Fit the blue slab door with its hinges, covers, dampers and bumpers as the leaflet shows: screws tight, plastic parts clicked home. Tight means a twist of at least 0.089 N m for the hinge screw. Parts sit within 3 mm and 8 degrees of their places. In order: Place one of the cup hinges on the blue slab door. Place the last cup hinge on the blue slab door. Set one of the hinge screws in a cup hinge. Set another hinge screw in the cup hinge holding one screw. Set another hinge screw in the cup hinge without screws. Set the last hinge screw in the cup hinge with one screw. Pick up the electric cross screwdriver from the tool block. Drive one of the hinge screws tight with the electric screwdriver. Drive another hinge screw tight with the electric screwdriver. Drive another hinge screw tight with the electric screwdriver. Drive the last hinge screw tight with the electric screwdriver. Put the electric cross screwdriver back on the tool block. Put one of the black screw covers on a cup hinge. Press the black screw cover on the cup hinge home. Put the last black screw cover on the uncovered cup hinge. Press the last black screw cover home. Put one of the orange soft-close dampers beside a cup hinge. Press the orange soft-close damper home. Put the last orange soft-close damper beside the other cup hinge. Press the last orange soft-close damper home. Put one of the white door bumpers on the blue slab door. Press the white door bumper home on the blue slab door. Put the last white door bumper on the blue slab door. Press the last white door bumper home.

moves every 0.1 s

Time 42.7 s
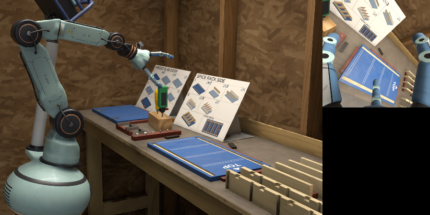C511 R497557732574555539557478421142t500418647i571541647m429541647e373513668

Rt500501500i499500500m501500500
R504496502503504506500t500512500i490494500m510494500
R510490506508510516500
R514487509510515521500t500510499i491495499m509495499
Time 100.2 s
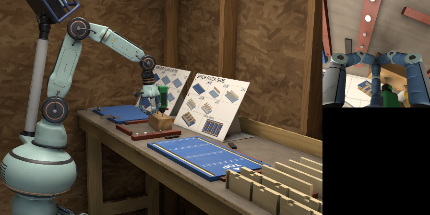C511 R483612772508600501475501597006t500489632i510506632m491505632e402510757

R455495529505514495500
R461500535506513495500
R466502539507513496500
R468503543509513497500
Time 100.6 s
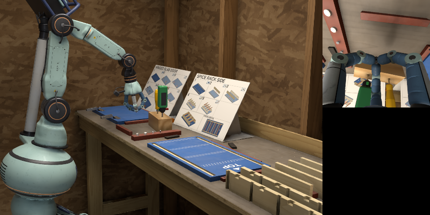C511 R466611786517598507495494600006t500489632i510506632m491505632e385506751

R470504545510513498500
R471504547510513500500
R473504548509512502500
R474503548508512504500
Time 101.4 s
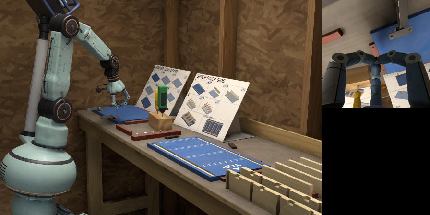C511 R442613827517597519536476590006t500489632i510506632m491505632e392507752

R478500551501513509500
R478499551499513509500
R478498550497512508500
R478498550496513507500
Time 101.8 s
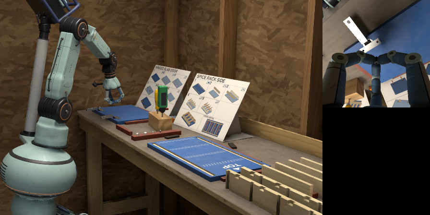C511 R432612849508599514556483581006t500489632i510506632m491505632e399511767

R479498551496513507500
R478500551496513506500
R479503549495513504500
R479509547495514503500
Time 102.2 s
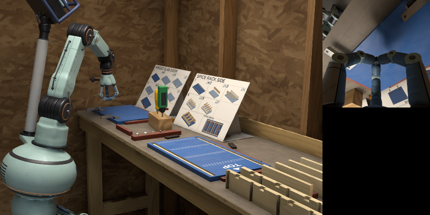C511 R422612871502600505572495569006t500489632i510506632m491505632e402519788

R479517546496514503500
R480526541498513502500
R481535537499514501500
R487530525500511501500
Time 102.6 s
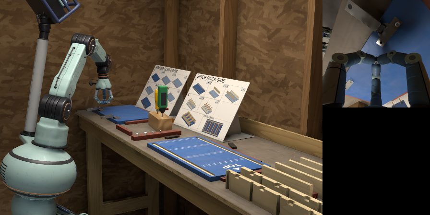C511 R412623889500600499585500552006t500489632i510506632m491505632e401532807

R494515511
hold
hold
Ri498498499m502499499
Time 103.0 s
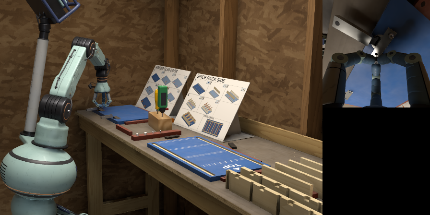C511 R411627892499600500587500548006t500489632i510506632m491505632e400535810

R501503500
R501508499
R501510499
R501508500
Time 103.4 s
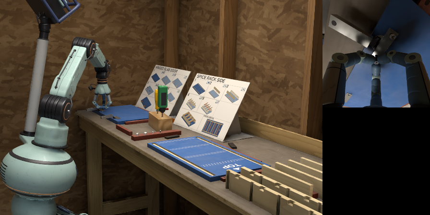C511 R411630892499600500587500549006t500489632i510505632m491505632e401535811

R500506500
R500505500
R500504500
hold
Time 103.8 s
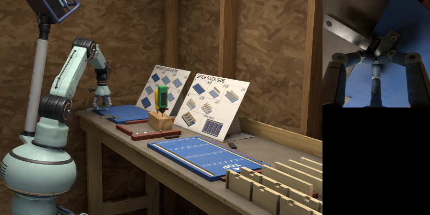C511 R411632892499600500587500549006t500489632i510505632m491505632e401536811

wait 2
Rt500501499i499499499m501500499
Rt500500499i499500500m501500500
Rt500498500i502501500m498501500
Rt500496500i504502500m496502500
Rt500496500
Rm497502500
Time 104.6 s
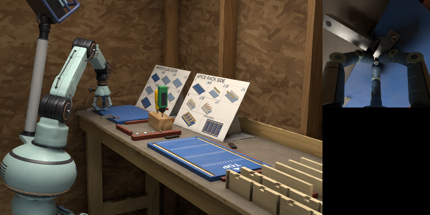C511 R411632892499600500587500549013t500486632i513507632m488507632e401536811

Rt500498500
hold
R500495500t500499501
R500486500i500501501
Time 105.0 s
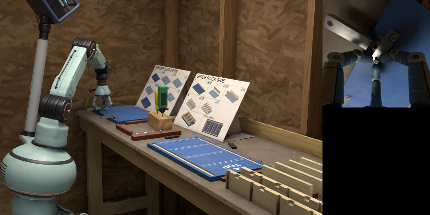C511 R411630892499600500587500549016t500484632i514507632m486508632e401536811

R503476492t500499500i501501500m498501500
R508468477501500499500t500499500
R513468464503500499500i501501500
R516477457504500499500
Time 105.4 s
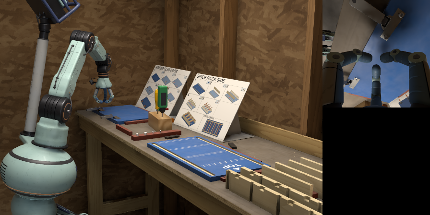C511 R415618880501600504587498549019t500483632i515509632m485509632e401526800

R519486455505499498500
R522492453507497496500
R523496452508495495500
R523498453507495495500
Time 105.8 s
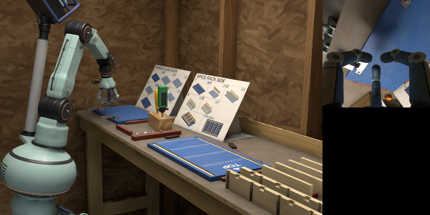C511 R425615860506599515584487552019t500483633i515509632m485509632e401514778

R524499453507494494500
R524499454506494492500
R525498453505495491500
R525498453503495491500
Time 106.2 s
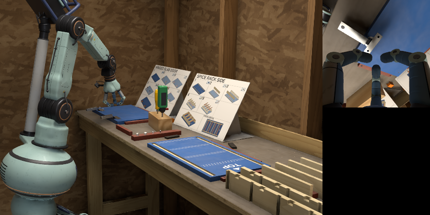C511 R437614840515595526577472557019t500483633i515509632m485509632e396508759

R525499455500495492500
R525499456498495493500
R527499456496495494500
R528498456494495495500
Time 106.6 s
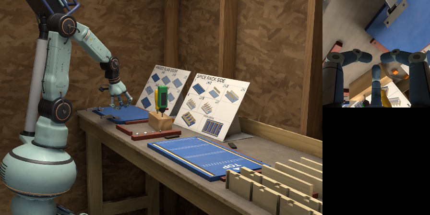C511 R448613820522594525569467564019t500483633i515509632m485509632e388507749

R529498455492495496500
R530499456491495499500
R530499457490495501500
R531499457489495503500
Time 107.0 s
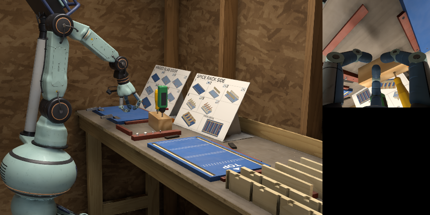C511 R461613800521597515563475574019t500483633i515509632m485509632e385506749

R532500459490495505500
R533500460491495507500
R535501461491494507500
R537503462493494507500
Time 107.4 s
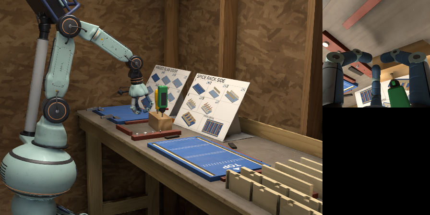C511 R475613782511599505558490581019t500483633i515509632m485509632e394508755

R539507464494494508500
R540511466496494507500
R540519471497496505500
R537528476498498503500
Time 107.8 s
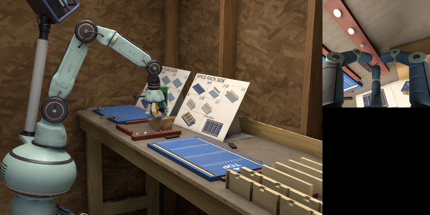C511 R492620768501600501552499585019t500483633i515509632m485509632e413514758

R526525484
R512512494499500500500
hold
R500500501
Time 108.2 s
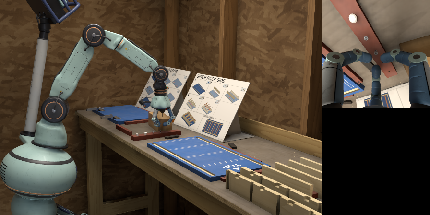C511 R497625765500600500552500586019t500483633i515509632m485509632e422518758

hold
R500506500
R500515500
R500520500
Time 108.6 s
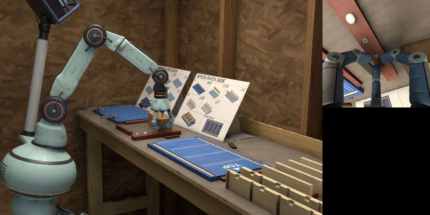C511 R497629765500600500552500586019t500483633i515509632m485509632e423519758

R500518500
R500512500
hold
hold
Rt500505501i496498501m504498501
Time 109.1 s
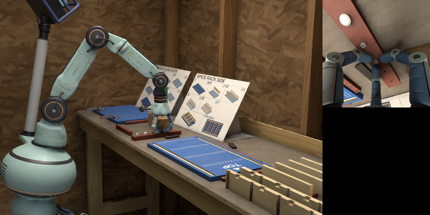C511 R497633765500600500552500586019t500483632i515509632m485509632e426520759

hold
Ri496498500m504498500
Rt500504500i496497500m505498500
Rt500504500i496497500m504497500
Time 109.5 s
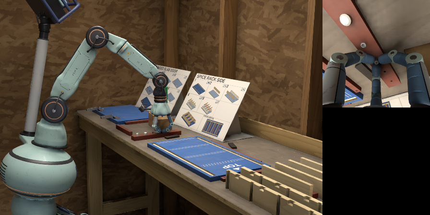C511 R497633765500600500552500586009t500488632i511507632m489506632e425520759

Rt500504500i496497500m504497500
R500502500t500500499i499499499m501499499
Rt500501498i497498497m503498497
hold
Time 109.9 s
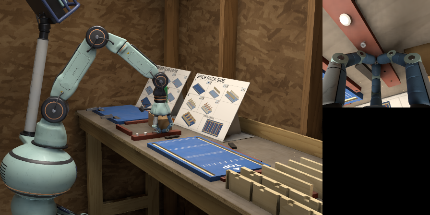C511 R497633765500600500552500586006t500489632i510505632m490505632e426520759

hold
R500500500
R500496500
R498489501
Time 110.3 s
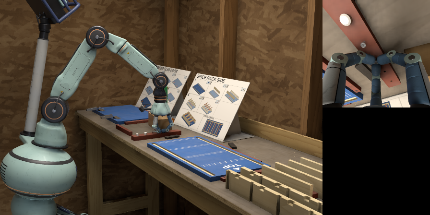C511 R497632765500600500552500586006t500489632i509505632m491505632e425520759

R489475508501501498500
R478463516501503496500
R468462521502505493500
R463468525504506491500
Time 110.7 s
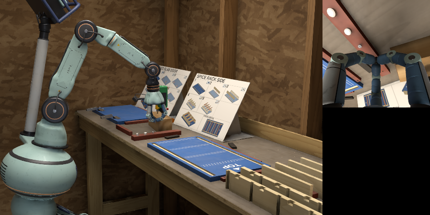C511 R489619771507600501555495583006t500489632i509505632m491505632e409512758

R462480530506507490500
R463489535507507489500
R465495539509506490500
R467498543510506492500
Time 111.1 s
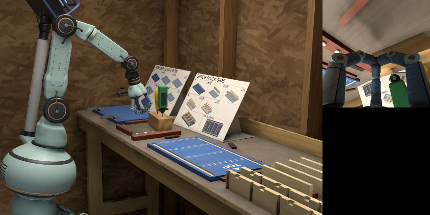C511 R472612787524597510561477576006t500489632i509505632m491505632e388507753

R470501544510506496500
R471502546510506500500
R473502546507506504500
R475502547505506508500
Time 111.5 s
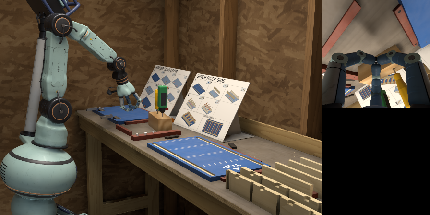C511 R459613806528594519567467566006t500489632i509505632m491505632e385506748

R475503549501506511500
R475503548498506512500
R475503549495506513500
R475504549493506513500
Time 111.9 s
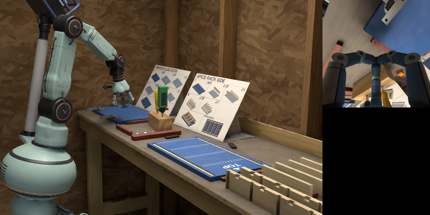C511 R448614827513598514578481559006t500489632i509505632m491505632e395508757

R476510548492507511500
R476517545492507508500
R478528540494507506500
R481533532497507504500
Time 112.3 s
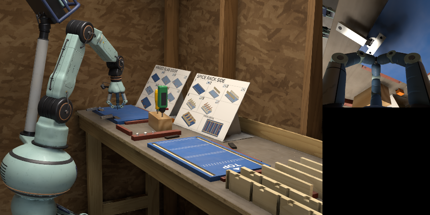C511 R437621846502600501586498552006t500489632i509505632m491505632e404515777

R489522518499504502500
R496508505
hold
hold
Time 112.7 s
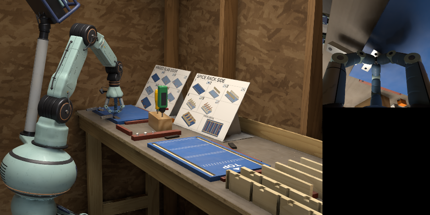C511 R433627851500600500587500549006t500489632i509505632m491505632e406518782

R501505499
R500510499
R500510499
R500507499
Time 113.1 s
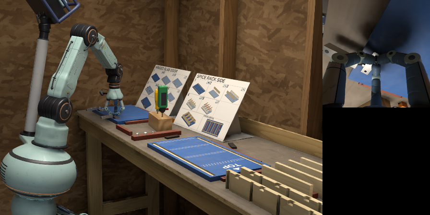C511 R434630850500600500587500549006t500489632i509505632m491505632e406518783

R500505500
R500505500
hold
R500501500m502499499
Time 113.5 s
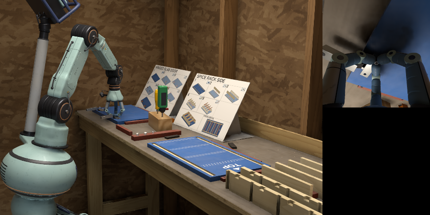C511 R434632850500600500587500549006t500489632i510505632m491505632e407519784

hold
R500501500
Ri498499499
Rt500501500i499500500m501500500
Rt500499500i501501500m499501500
Rt500496500i503502500m497502500
Rt500495500i503502500m496502500
hold
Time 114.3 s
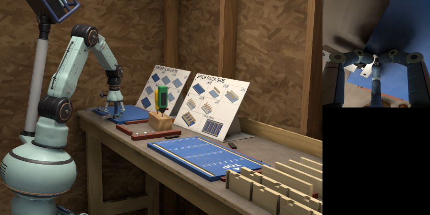C511 R434632850500600500587500549013t500485632i512507632m488507632e407519784

Ri502501500
Rm499501500
R500498500
R500490500
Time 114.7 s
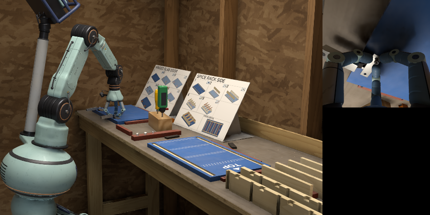C511 R434631850500600500587500549016t500484632i514508632m486508632e407519784

R501481498t500498501i501501501m499501501
R506472486501500499500
R512468472503500498500
R516471461505498497500
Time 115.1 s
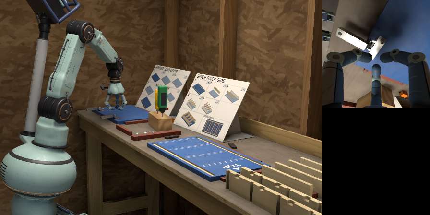C511 R437619842502600504587496549018t500482633i514509633m486508633e404514774

R519479456506496495500
R521489455506494493500
R522497455506492491500
R523501455504491490500
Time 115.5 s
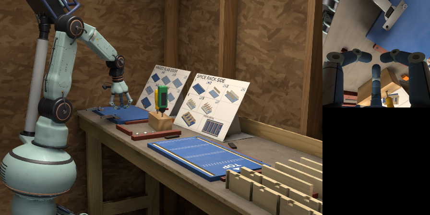C511 R447615823512598515580482557018t500482633i514509633m485508633e395508756

R525502455502492490500
R526501456500492491500
R527499457497492493500
R528498456494492495500
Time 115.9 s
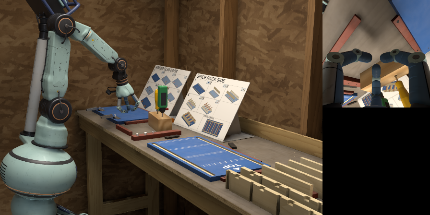C511 R459615803521596516570473566019t500482633i514509633m485508633e387506750

R528498457493493498500
R529498458492493502500
R529498458491492505500
R529499458491492507500
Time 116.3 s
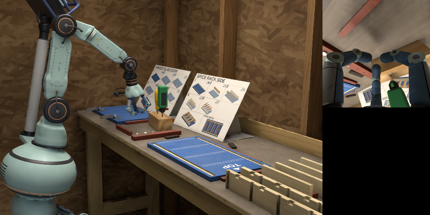C511 R471614784516598508562484577019t500482633i515509633m485508633e389507753

R530500458492492508500
R530506458493492509500
R529513459495492509500
R527523465497494506500
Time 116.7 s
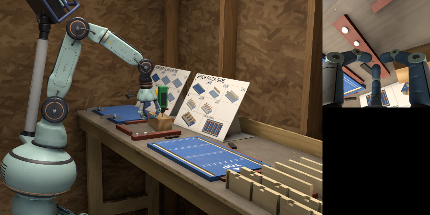C511 R483618766503600502553497585019t500482633i515509633m485508633e404510757

R524529472498497504500
R514521484
R505508495
hold
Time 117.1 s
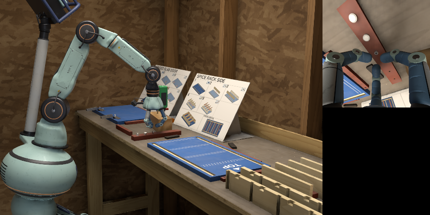C511 R488625760500600501552499585019t500482633i515509633m485508633e415514757

hold
R500510500
R500520500
R500520500
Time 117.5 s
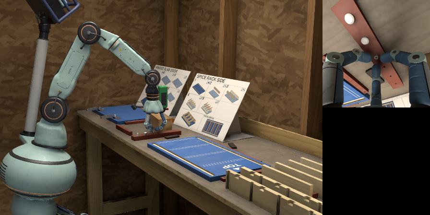C511 R488630760500600500552500585019t500482633i515509633m485508633e417515757

R500515500
R500508500
hold
R500502500i501500500m499500500
hold
Rt500505500i496497500m504498500
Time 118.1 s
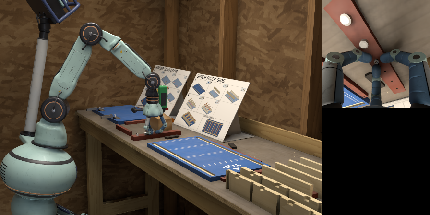C511 R488633760500600500552500585018t500483632i514509632m485508632e419516757

Ri496498500
Ri496498500
Rt500504500i496498500m504498500
Rm504498501
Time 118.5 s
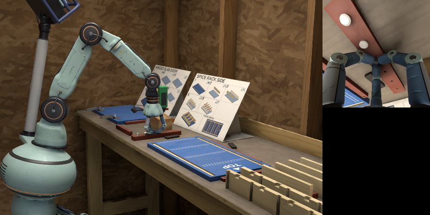C511 R488633760500600500552500585007t500489632i510506632m490506632e419516757

Rt500504501i497498501m504498501
Rt500500499i499499499m501499499
Rt500501498i497498497m502498497
hold
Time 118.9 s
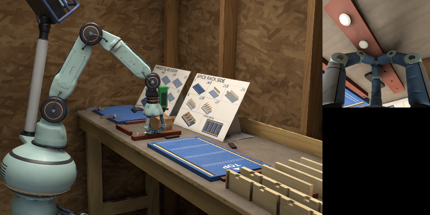C511 R488633760500600500552500585006t500489632i509505632m491505632e419516757

Rm502499498
Rt500501500i498499499m502499499
R500498500
R500495500
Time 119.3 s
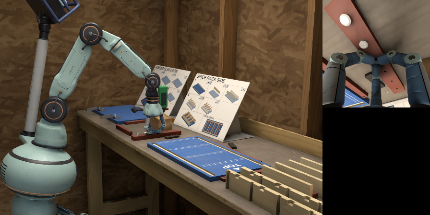C511 R488633760500600500552500585006t500489632i509505631m491505632e419516757

R500493500
R499491502
R492479511500501498500t500502499
R484466522501503495500
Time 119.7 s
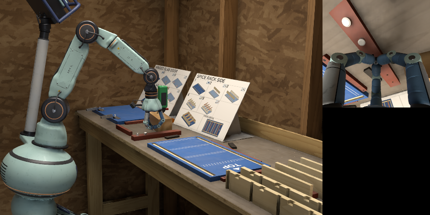C511 R486625764503600500553498585006t500489632i509505631m491505632e415514757

R477463530502506492500
R475469534504508489500
R475478539507508487500
R474486542509508488500
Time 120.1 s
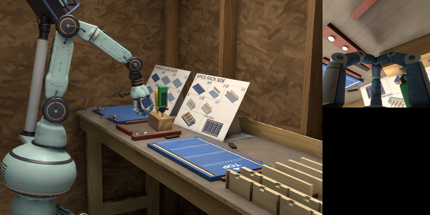C511 R476613780521598506561482577006t500489632i509505631m491505632e393508755

R473493544510507491500
R474498545511507494500
R474500545510507498500
R474500545508507503500
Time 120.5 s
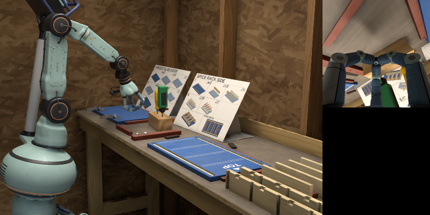C511 R464611800529594517567467566006t500489632i509505631m491505632e384506749

R474501545505507508500
R475502545501507512500
R475505546497507514500
R475508546494508514500
